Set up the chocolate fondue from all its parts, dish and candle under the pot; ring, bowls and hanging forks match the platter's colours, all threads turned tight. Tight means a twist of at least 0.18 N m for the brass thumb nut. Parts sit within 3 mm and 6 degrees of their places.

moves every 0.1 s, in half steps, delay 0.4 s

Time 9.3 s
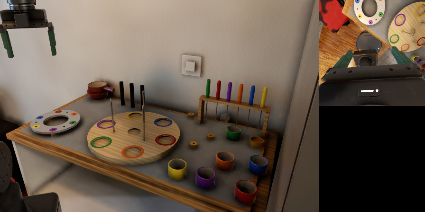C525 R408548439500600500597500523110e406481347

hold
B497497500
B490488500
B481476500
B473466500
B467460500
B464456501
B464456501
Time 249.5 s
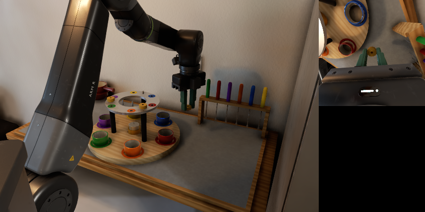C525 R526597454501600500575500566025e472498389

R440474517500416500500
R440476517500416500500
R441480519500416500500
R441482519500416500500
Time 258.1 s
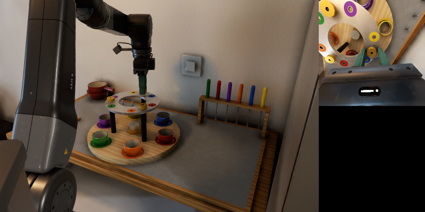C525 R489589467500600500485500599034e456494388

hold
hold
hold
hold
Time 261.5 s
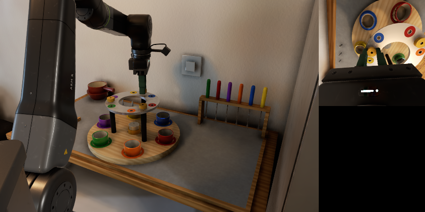C525 R488589467500600500473500404024e456494388

R499498498500602500500
R499498498500562500500
R499498496500520500500
hold
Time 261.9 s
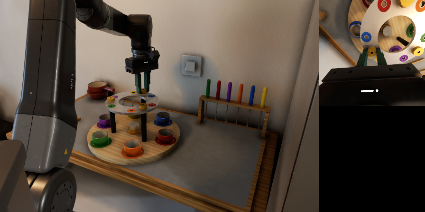C525 R489589467500600500415500447024e456494388

hold
hold
hold
hold
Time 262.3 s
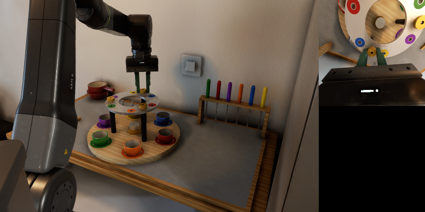C525 R489589467500600500400500493024e456494388

hold
R499498496500500500510
R499498496500500500509
hold
R499498496
R499498496500476500500
R499498498500430500500
R499498498500400500500
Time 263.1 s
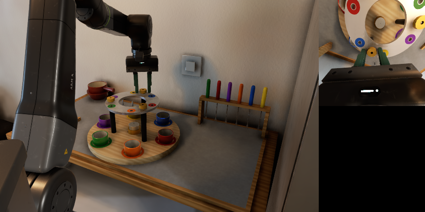C525 R489589467500600500400500493034e456494388

R499498496500392500500
R499498496500390500500
R499498498502390499500
R499498498500390500500
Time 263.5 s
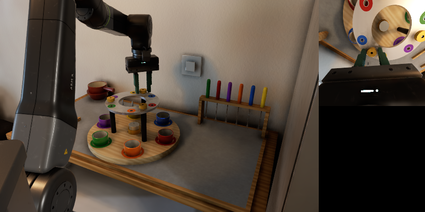C525 R489589467500600500413500450033e456494388

R499498496500390500500
R497500499500390500500
R499498498500390500500
R499498498500390500500
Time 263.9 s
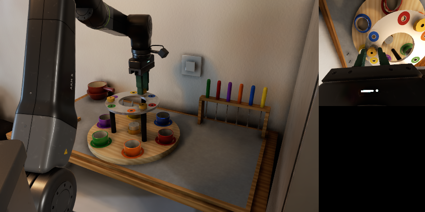C525 R489589467500600500470500405033e456494388

R499498496500390500500
R499498496500390500500
R499498496500392500500
R499498498500392500500
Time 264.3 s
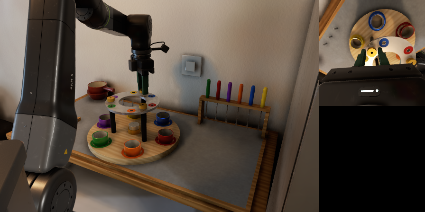C525 R489589467500600500552500414033e456494388

R499498498500390500500
R499498498500390500500
R499498496500390500500
R499498496502390499500
